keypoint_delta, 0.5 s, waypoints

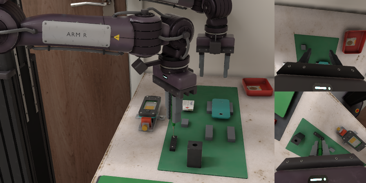R 72 418 748, 0 100 0, -51 0 86, 13. L 224 431 1039, 0 100 0, 98 0 -20, 62. Base. Camera 496, -2 42 91, 100 4 0

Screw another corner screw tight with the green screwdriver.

R497475509502499524495499475 L500500499500501502501500503 B500500500
